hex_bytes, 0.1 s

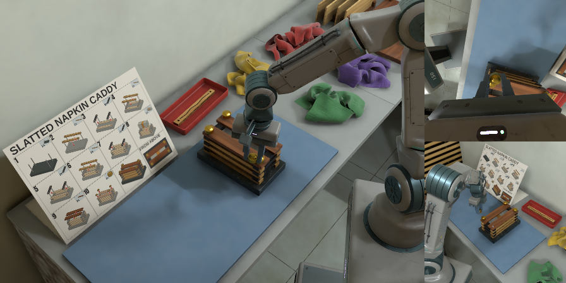R 104 918 806, -2 100 -1, -95 -1 31, 24. Base. Camera 1091, 0 73 68, 100 0 0

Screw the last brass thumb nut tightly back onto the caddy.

75C7698057FA801580FFA800800800
